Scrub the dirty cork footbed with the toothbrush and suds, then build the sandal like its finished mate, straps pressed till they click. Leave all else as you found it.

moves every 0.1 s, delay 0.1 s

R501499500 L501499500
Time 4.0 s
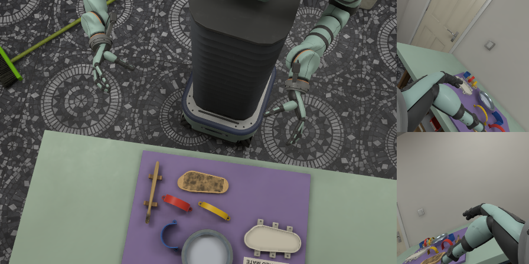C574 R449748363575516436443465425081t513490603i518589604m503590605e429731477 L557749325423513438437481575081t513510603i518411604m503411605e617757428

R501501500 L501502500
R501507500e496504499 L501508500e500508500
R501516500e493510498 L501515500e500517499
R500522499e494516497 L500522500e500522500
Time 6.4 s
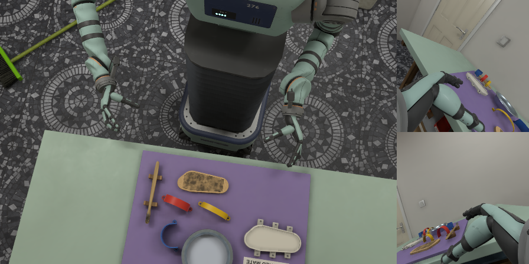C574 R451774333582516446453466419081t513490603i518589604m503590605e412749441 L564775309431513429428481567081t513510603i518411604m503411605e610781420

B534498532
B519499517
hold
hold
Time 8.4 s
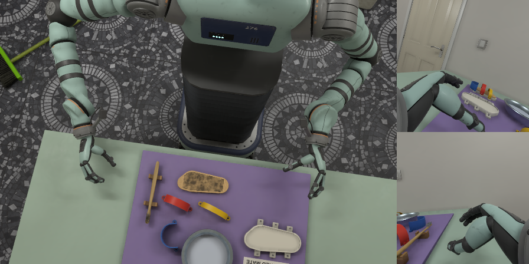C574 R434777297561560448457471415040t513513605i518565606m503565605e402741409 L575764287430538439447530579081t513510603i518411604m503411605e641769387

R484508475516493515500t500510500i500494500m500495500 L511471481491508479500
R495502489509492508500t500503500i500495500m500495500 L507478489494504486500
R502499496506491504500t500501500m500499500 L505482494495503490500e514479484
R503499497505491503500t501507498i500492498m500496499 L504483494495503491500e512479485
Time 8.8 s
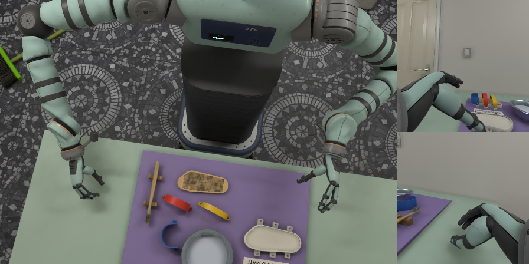C574 R430780289557576467471481406024t513520605i518557606m503557605e397717388 L578755281436549440465550579081t513510603i518411604m503411605e652756375

R502499496504491503500t500502500i500499500m500499500 L505484493495503491500e510480486
R503500495505491503500i500501500 L505484492495503491500e510480488
R510495495503484502500 L506478490494503489500e511473485
R521487495499472501500 L507468488492504485500e513461481
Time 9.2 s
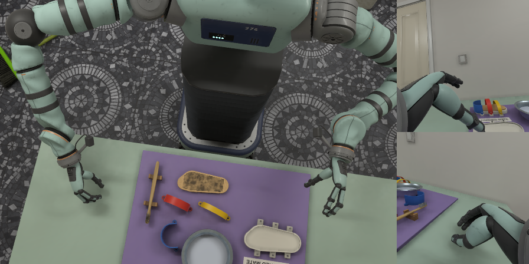C574 R432780287559579481489484402021t513522605i518556605m503556605e401703374 L580747276441553439477561576081t513510603i518411604m503411605e656745369

R526482497495466500500 L506468490492504485500e512461483
R526480498490466499500 L504476493494503488500
R524479499485467497500 L502485497496502493500
R522479500481469496500 L501493500
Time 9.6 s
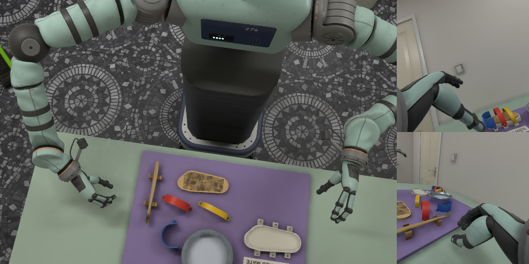C574 R443772286564577501537470412021t513522605i518556605m503556605e406701362 L582737272448558437492571570081t513510603i518411604m503411605e660732364

R521483500478472495500 L501497501
R519487500475474494500
R517490500473476494500
R515493500472478493500
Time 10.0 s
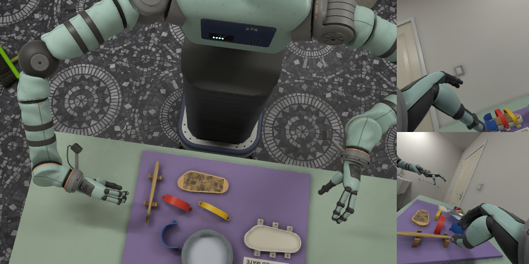C574 R451766285568573500563441450021t513522605i518556605m503556605e410709356 L582737272448557436492571570081t513510603i518411604m503411605e660732364

R516502500474481493500
R519514500477484494500
R519523501484490496500
R518528501493496498500
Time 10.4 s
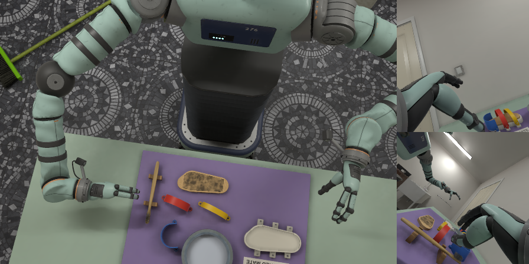C574 R459771285575566494565425488021t513522605i518556605m503556605e417722349 L582737272448557436492571570081t513510603i518411604m503411605e660732364

R515526501498499500500
R511521501
R506512501
R502504501
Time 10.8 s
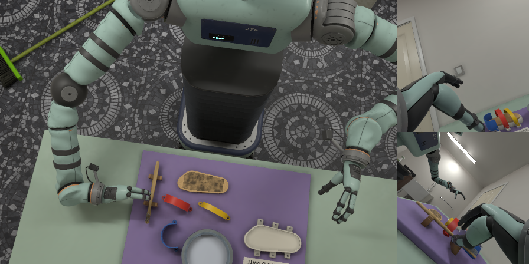C574 R464781285575565493565425490021t513522605i518556605m503556605e421729346 L582737272448557436492571570081t513510603i518411604m503411605e660732364

hold
hold
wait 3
R500497502 L500498502
L500497502
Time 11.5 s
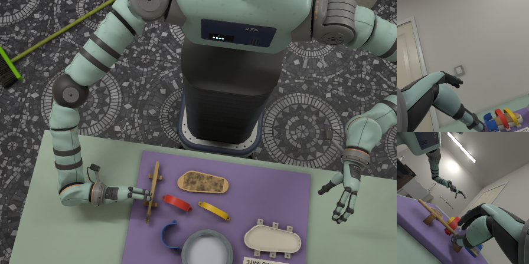C574 R464781285575566493565425490021t513522605i518556605m503556605e421729347 L582737273448557436492571570081t513510603i518411604m503411605e660732364

R500497502
hold
hold
hold
R504502501
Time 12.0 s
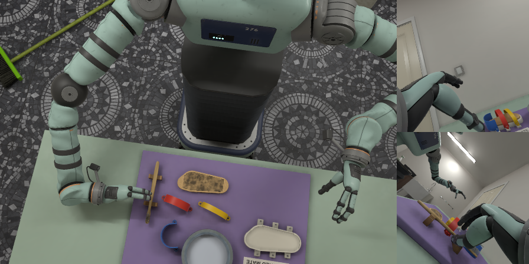C574 R464781285575566493565425490021t513522605i518556605m503556605e421729347 L582736273448557436492571570081t513510603i518411604m503411605e660731364

R507505501500499500500e509504494
R508505501
R508503500
R508502501
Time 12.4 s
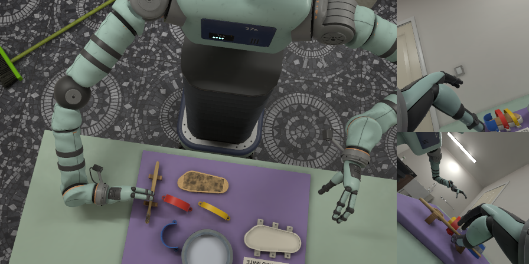C574 R467783284575566494565425490021t513522605i518556605m503556605e423730345 L582736273448557436492571570081t513510603i518411604m503411605e660731364

R507499501
R504498501
hold
hold
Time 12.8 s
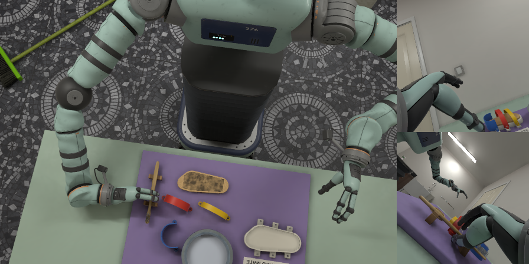C574 R469784284575566494565425490021t513522605i518556605m503556605e423730345 L582736273448557436492571570081t513510603i518411604m503411605e660731364

R500498501t500504500i500497500m500497500
Rt500506500i500495500m500495500
Rt500506500i500495500m500495500
Rt500506500i500495500m500494500
Rt500505500i500495500m500494500
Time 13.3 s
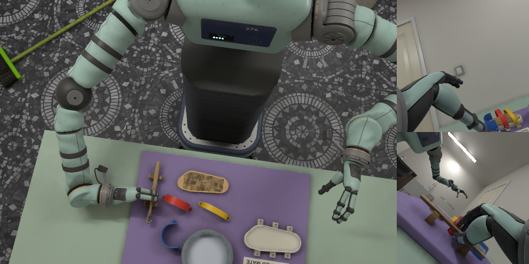C574 R469784284575566494565425490010t513528605i518551605m503551606e423730345 L582736273448557436492571570081t513510603i518411604m503411605e660731364

Rt500505500i500495500m500494500
Rt500506500i500494500m500494500
Rt500501500i500494500m500499500
Rt500505498i500497498m500498498
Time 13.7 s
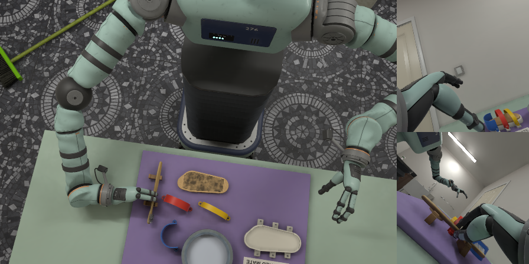C574 R469783284575566494565425490003t513531606i518546607m503546607e423730345 L582736273448557436492571570081t513510603i518411604m503411605e660731364

Rt500506497
hold
hold
hold
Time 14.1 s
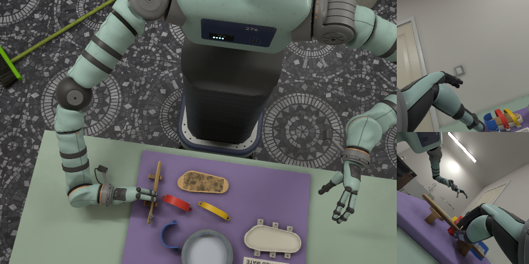C574 R469784284575566494565425490002t513532604i518547605m503546605e423730345 L582737273448557436492571570081t513510603i518411604m503411605e660731364

hold
R500489501t501506498i499496499
R501479501500501498500
R503474497502508492500
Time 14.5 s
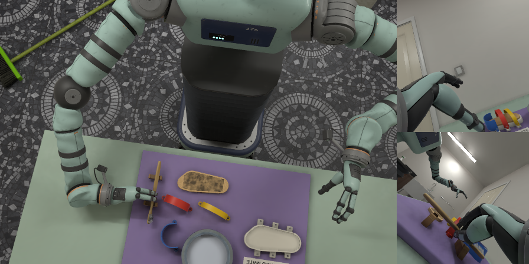C574 R469780284576565493564424490002t513532604i518547605m503546605e421727346 L582736273448557436492571570081t513510603i518411604m503411605e660731364

R506472493505516486500
R508474491507521481500
R510477490508524478500
R511479488508525477500e490512517
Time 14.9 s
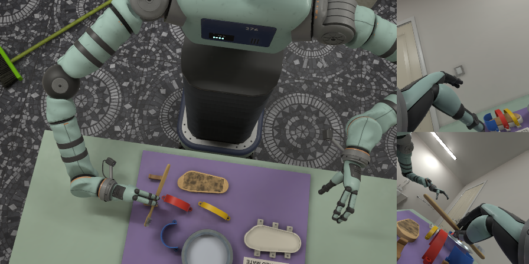C574 R473768279586545475536413467002t513532604i517547605m503546605e415728353 L582736273448557436492571570081t513510603i518411604m503411605e660731364

R511479488508526477500e493515515
R512479489508526477500e496520515
R512479489508525477500e500525513
R513480489508525477500e505530510
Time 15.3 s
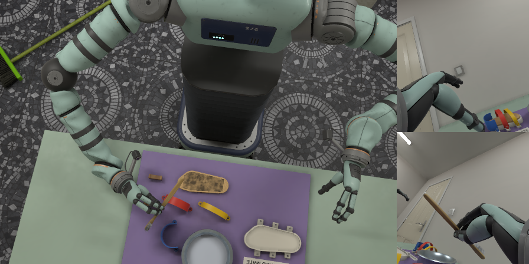C574 R478758272582521447490413451002t513532604i517547605m503546605e412735360 L582736273448557436492571570081t513510603i518411604m503411605e660731364

R514481489508525476500e512535506
R514483488508525476500e520536500
R514485487509525476500
R515488486510524476500
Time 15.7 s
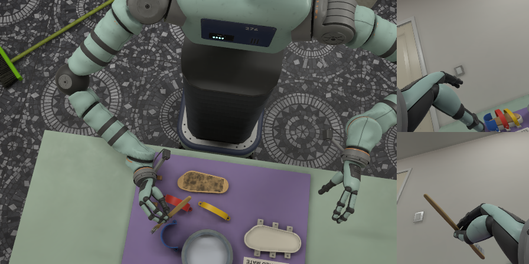C574 R484750266562503421444432453002t513532604i517547605m503546605e420749361 L582736273448557436492571570081t513510603i518411604m503411605e660731364

R516491485511523475500
R516494484511522474500
R517497483511521474500
R517499482511520473500
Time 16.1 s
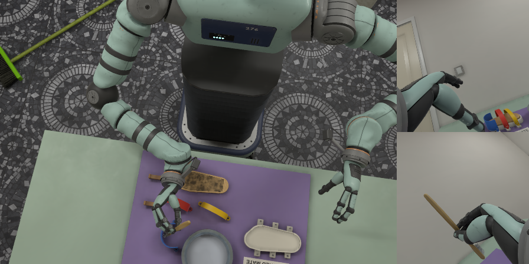C574 R490748258534498406411467469002t513532604i517547605m503546605e440762353 L583737273448557436492571570081t513510603i518411604m503411605e660731364

R517501482512519472500e561505477
R518505482512518472500e559496477
R518507481512517471500t500506499e559489478
R518510481512517470500e556482479
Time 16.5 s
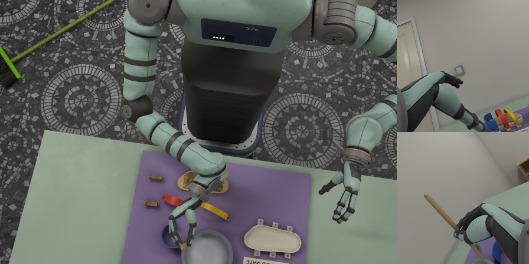C574 R496750249509506401401511492002t513532604i517547605m503546605e465761344 L583737273448557436492571570081t513510603i518411604m503411605e660731364

R518511481511516471500e552474480
R517511483511514473500e542467480
R515509485510512475500e531461479
R511506489508510481500e521464483
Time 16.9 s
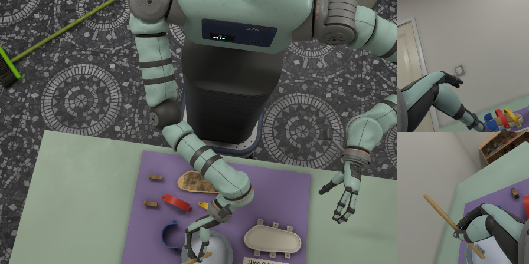C574 R503756240493520402415549517002t513532605i517547605m503546605e483748335 L583737273448557436492571570081t513510603i518411604m503411605e660731364

R506503494505507487500e515473489
R502500498503503493500e508486495
hold
hold
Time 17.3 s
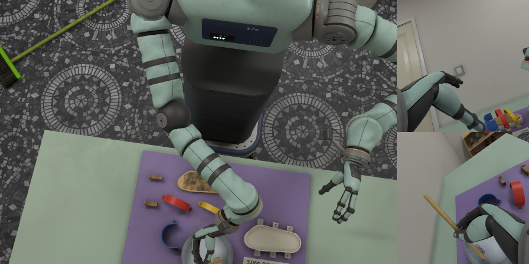C574 R505757238489526404423558525002t513532605i517547605m503546605e486741332 L583737273448557436492571570081t513510603i518411604m503411605e660731364

hold
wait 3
R498498502
hold
hold
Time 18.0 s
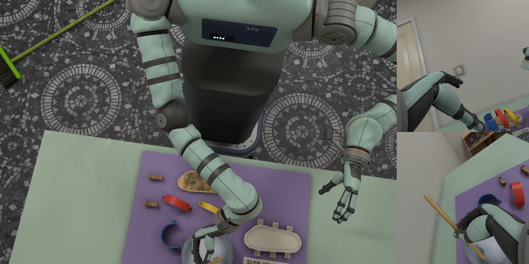C574 R505757238489526404422558524002t513532605i517547605m503546605e486741332 L583737273448557436492571570081t513510603i518411604m503411605e660731364

hold
R500500503496496503500e493506501
R501504504492492506500e484513503
R501510505490491507500e484518507
R501516505491491507500e488521510
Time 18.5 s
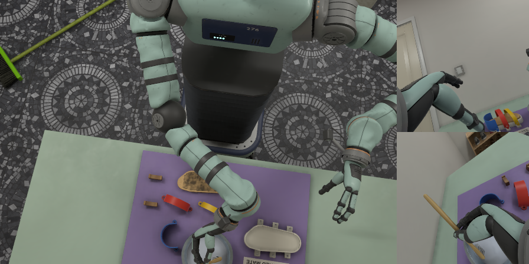C574 R506759239495519402418555514002t513532605i517547605m503546605e481746334 L583737273448557436492571570081t513510603i518411604m503411605e660731364

R501520504494493505500e494517509
R500522502
R497517501499499500500
R493508500
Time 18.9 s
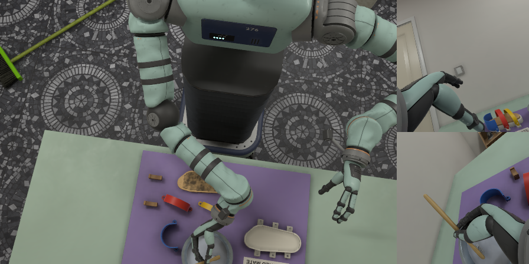C574 R506768239502511401414550504002t513532605i517547605m503546605e479752337 L583736273448557436492571570081t513510603i518411604m503411605e660731364

R491495500
R493482500
R497472504
R500468512500502498500
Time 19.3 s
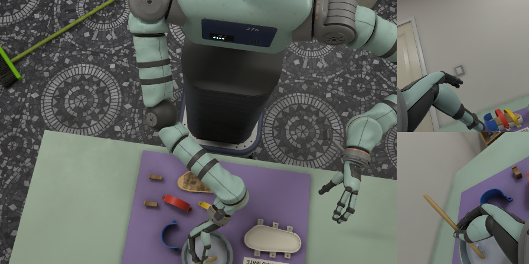C574 R504764239503511401414551503002t513532605i517547605m503546605e476751336 L583737273448557436492571570081t513510603i518411604m503411605e660731364

R503478530502504495500e488501500
R505492548503506493500e485509505
R505501557503508492500e487513509
R506506559503508491500e490511508
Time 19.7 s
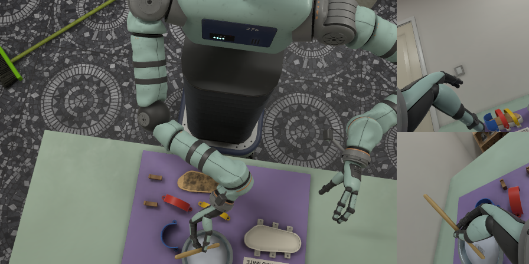C574 R505758251499513401418556509002t513532605i517547605m503546605e471753337 L583737273448557436492571570081t513510603i518411604m503411605e660731364

R507509559503508491500e494512510
R507512557504508491500e508527523
R508513553504507491500t499506497m500499500e527545544
R506513549503507492500e534546552
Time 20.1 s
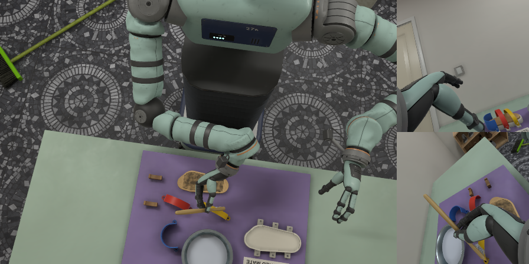C574 R508763279490520402429567521002t513532605i517547605m503546605e473767349 L583737273448557436492571570081t513510603i518411604m503411605e660731364

R503510539502506494500e527530542
R501507526501505496500e517517528
R500503513
hold
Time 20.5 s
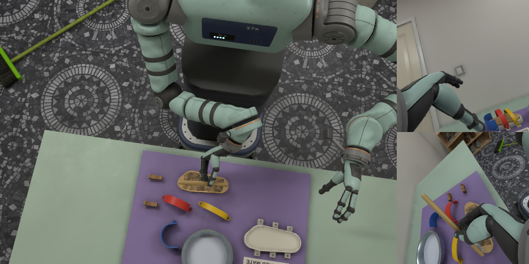C574 R510767293485523404436572528002t512532604i517547605m503547606e481776363 L583736273448557436492571570081t513510603i518411604m503411605e660731364

R500499501
hold
Rt501506499m500497499
hold
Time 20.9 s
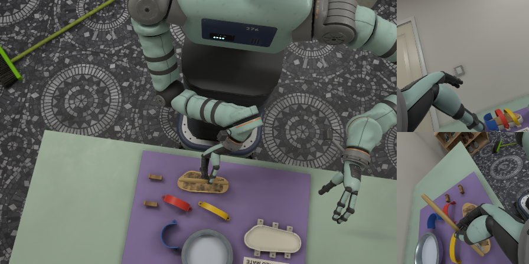C574 R510767293484523404436572528002t512532604i517547605m503547606e482776363 L583737273448557436492571570081t513510603i518411604m503411605e660731364

hold
hold
hold
hold
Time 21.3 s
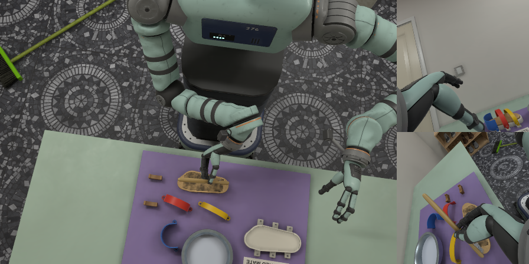C574 R510767293484523404436572528002t512532605i517547605m503546606e482776363 L583737273448557436492571570081t513510603i518411604m503411605e660731364

R499499502500498497500t501511496i500493497m501496498
R498501503499496496500t502517493i500489495m501494497
R497508503500495502500t502519492i499487495m501493497e484500498
R496513502501496511500i499488495e494504506
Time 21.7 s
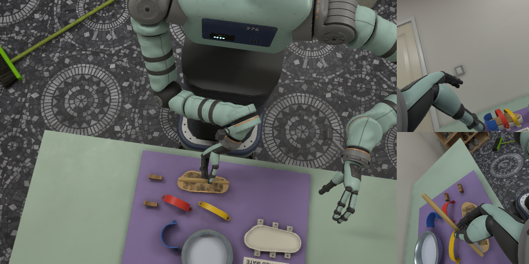C574 R510768294488523403437574525001t512533604i518546605m504546606e477776362 L583737273448557436492571570081t513510603i518411604m503411605e660731364

R496511502502494523500e503507512
R496506502503492530500
R495503502503495521500
R490500502i498486494m500497498e497504507
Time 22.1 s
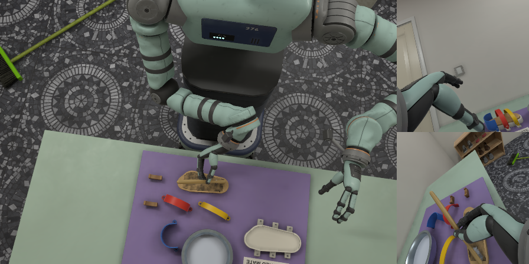C574 R508773294489523403415548521000t515533604i519547606m504543605e477779367 L583737273448557436492571570081t513510603i518411604m503411605e660731364

R478499504
R466498506
R460498507499500501500
R460499507
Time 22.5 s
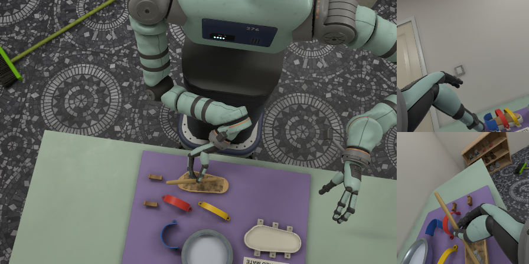C574 R498773296489524403413545521000t516533604i518547606m504543604e467781371 L583737273448557436492571570081t513510603i518411604m503411605e660731364

R461499507e468501512
R463498506t497518492m500498499e476503518
R474499504e487503516
R486499503500501498500e495502509
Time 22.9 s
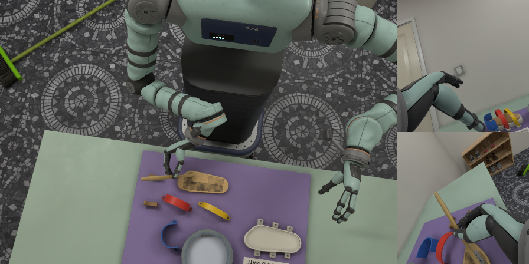C574 R482773298489523403413545520000t515533604i518547606m504543604e456782378 L583736273448557436492571570081t513510603i518411604m503411605e660731364

R493496502499504485500e500501502
R496493501497507473500e508502500
R501487501497506474500e516503498
R508483500498505482500m500494498e523502493
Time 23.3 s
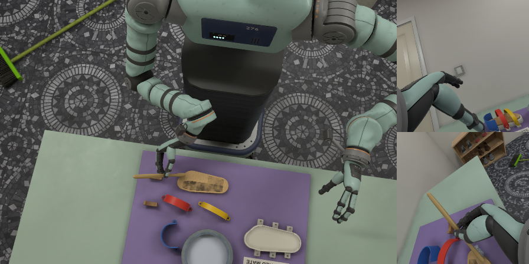C574 R479771298489524403429566524000t512534604i518546605m504547606e459783378 L583737273448557436492571570081t513510603i518411604m503411605e660731364

R523485494499503491500
R537491489t502517493i499488494m500491496
R543496488
R544498488e523488477
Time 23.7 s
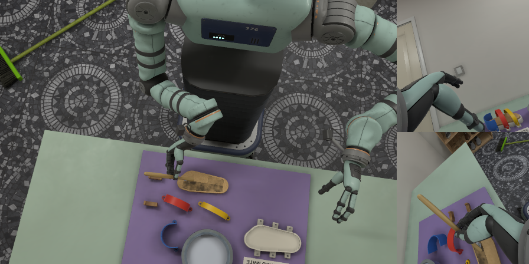C574 R491766295489524404439575526000t511533604i519545605m504547606e474782372 L583737273448557436492571570081t513510603i518411604m503411605e660731364

R543501488e512484470
R538504489e505482468
R521510494500498505500e500490482
R504514499501496512500t503518493i497489496
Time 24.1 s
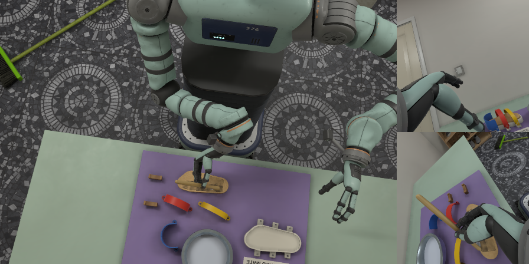C574 R509768289488523403437574525000t511533604i519545605m504547606e478776361 L583737273448557436492571570081t513510603i518411604m503411605e660731364

R497511502503494522500
R495507502504492529500
R494503502502494521500i500486494m500494497
R490500502501498508500
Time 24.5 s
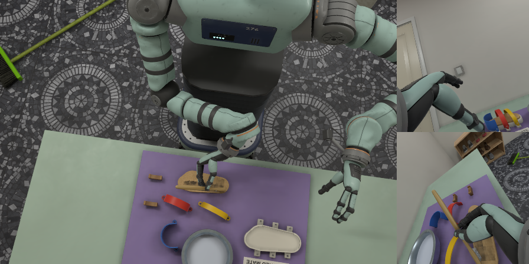C574 R508773289489523403415547521000t514534604i516548606m504544605e477778364 L583736273448557436492571570081t513510603i518411604m503411605e660731364

R478499504
R466499506m500498498
R460498507e463502506
R460498507e463500507
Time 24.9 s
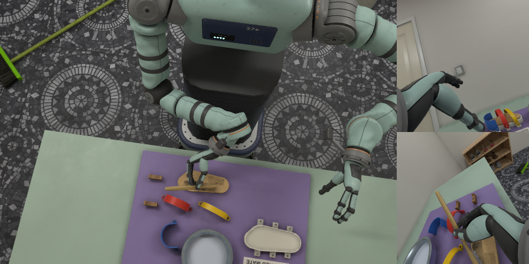C574 R497773291489524403413545521000t516533604i519547606m503543604e466779367 L583737273448557436492571570081t513510603i518411604m503411605e660731364

R460499506t497518492e469502514
R463499506e473503516
R474498505e480501510
R486498503499501498500
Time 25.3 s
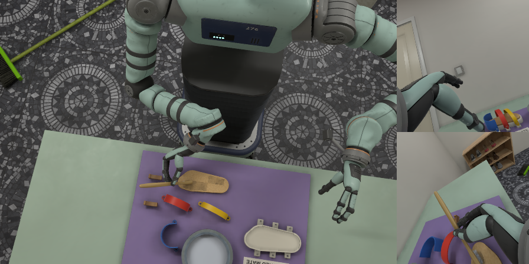C574 R481773293490524403413545520000t516533604i519548606m503544604e454780373 L583737273448557436492571570081t513510603i518411604m503411605e660731364

R493496502498504485500t496517492i498484492m501498499
R496493501497507474500
R502487501497507475500e512502497
R505483500498505482500i496489495m500496499e519503496
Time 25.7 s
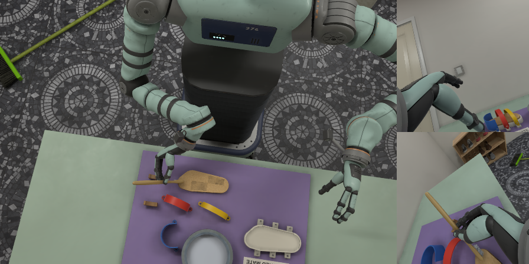C574 R478771294489523403425562523000t513532604i520545605m504545605e453780373 L583737273448557436492571570081t513510603i518411604m503411605e660731364

R504488500499502491500t502519492i496491496m500492497
hold
hold
hold
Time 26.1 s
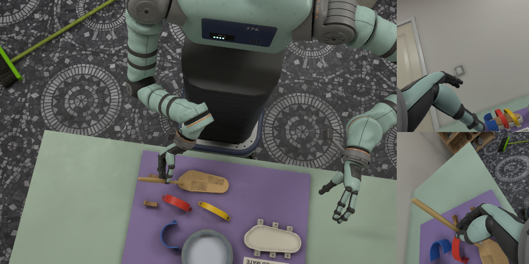C574 R480767293489523403438574525001t510533604i517544605m504547606e458780372 L583737273448557436492571570081t513510603i518411604m503411605e660731364

hold
Rt505518493i500489495
R500498501500500499500
hold
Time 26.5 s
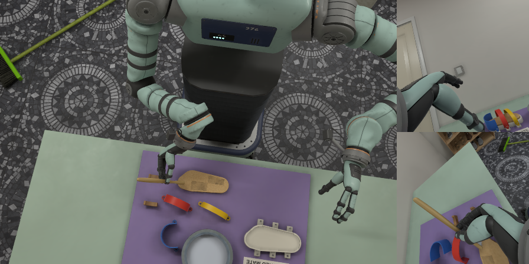C574 R480767293489523403438574525001t511532604i518544605m504547606e458780371 L583737273448557436492571570081t513510603i518411604m503411605e660731364

hold
hold
hold
hold
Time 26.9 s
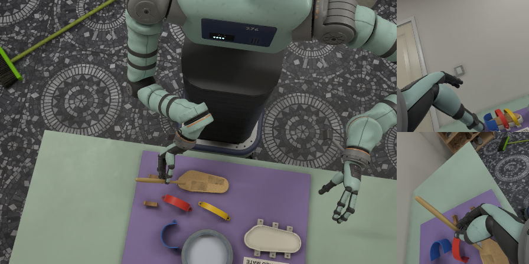C574 R480767293489524403439575525001t511532604i518544605m504547606e458780371 L583737273448557436492571570081t513510603i518411604m503411605e660731364

hold
hold
R519497501500500496500t505519492m500492496
R538495502501500493500
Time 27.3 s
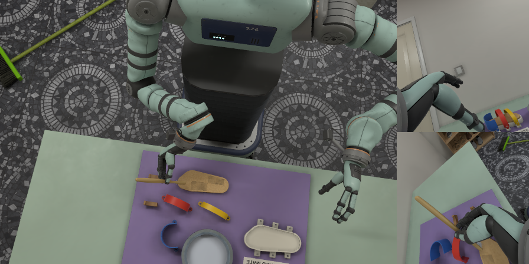C574 R481767293489524403439575525001t511532604i518544605m504547606e461780371 L583737273448557436492571570081t513510603i518411604m503411605e660731364

R546495502501500494500
R546498502e536496492
R545501501e522491484
R541505501500500501500e510487478
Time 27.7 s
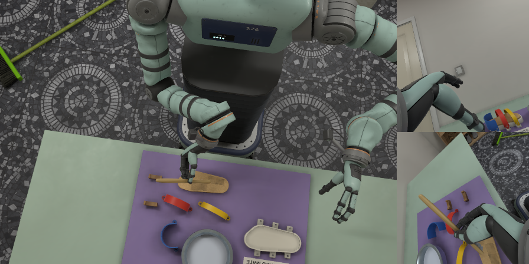C574 R501766293491525404444579526000t513532604i518545605m503546605e477779366 L583737273448557436492571570081t513510603i518411604m503411605e660731364

R523511501500498505500e502493487
R504514502501496511500e498501501
R496511502502494523500
R495506502503492530500
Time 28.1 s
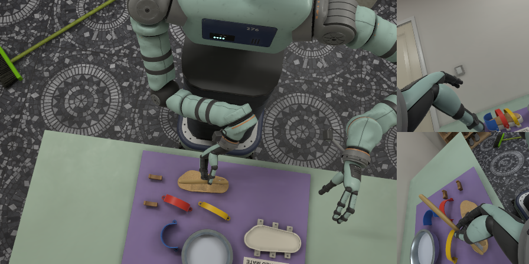C574 R510771293491525404433570525000t513532604i518545605m503546605e478778365 L583737272448557436492571570081t513510603i518411604m503411605e660731364

R494502502502494521500
R490500503m500497498e495504507
R478499505
R466498506
